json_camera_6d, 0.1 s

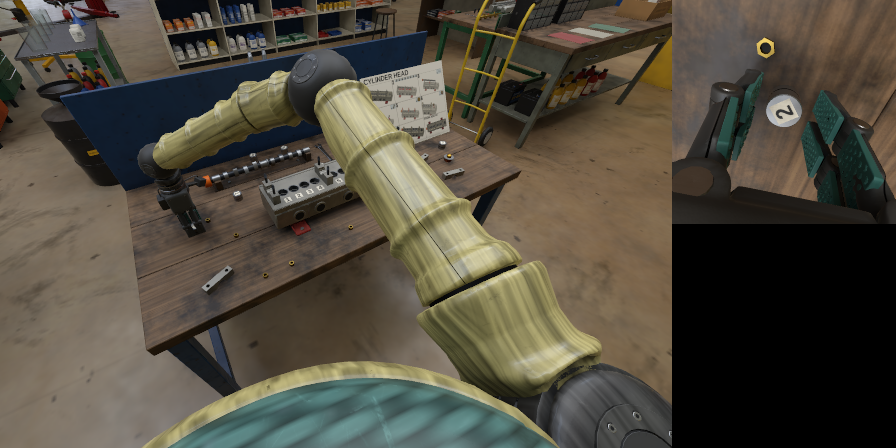R -438 0 872, 0 67 74, 51 64 -58, 47. Base. Camera 671, 0 -68 -73
{"arm": {"position": [-0.438, 0.000, 0.872], "rotation": [0.859, -0.376, 0.348, 0.512, 0.635, -0.578], "gripper": 0.047}, "base": [0.000, 0.000, 0.000]}

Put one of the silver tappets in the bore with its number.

{"arm": {"position": [-0.438, 0.000, 0.872], "rotation": [0.859, -0.377, 0.348, 0.513, 0.635, -0.578], "gripper": 0.022}, "base": [0.000, 0.000, 0.000]}
